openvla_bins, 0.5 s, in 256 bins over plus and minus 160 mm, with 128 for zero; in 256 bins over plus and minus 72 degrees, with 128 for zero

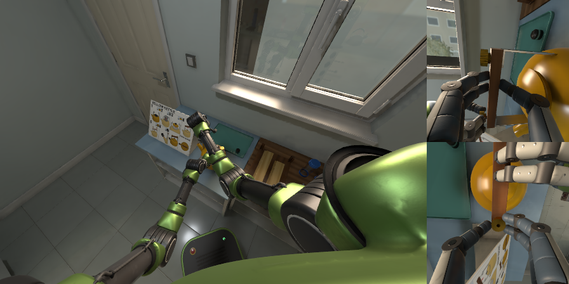R -55 -19 924, 2 62 79, -38 73 -57, 18, tips 0 -19 145, 12 16 146, -12 16 146. L 15 43 919, 51 -59 63, -7 70 71, 11, tips 0 8 141, 12 -20 146, -12 -20 146. Base. Head -18 52. Camera 925, 0 -61 -79

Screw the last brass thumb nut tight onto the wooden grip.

127 128 128 128 115 111 1 128 132 127 128 124 127 128 123 127 128 128 128 128 128 128 0 128 128 128 128 128 128 128 128 128 128 128 128 128 128
